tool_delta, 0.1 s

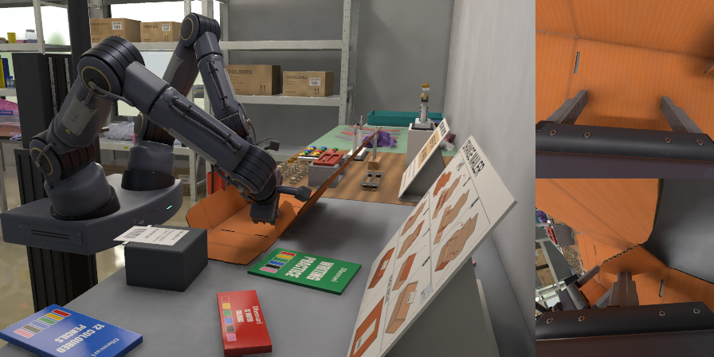R 19 323 998, 20 62 76, -16 79 -60, 0. L 0 357 1144, 39 91 -13, -31 0 -95, 110. Base. Camera 1195, 0 24 97, 100 -1 0

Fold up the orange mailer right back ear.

R510500510500500500500 L497500507500499501500 B500500500
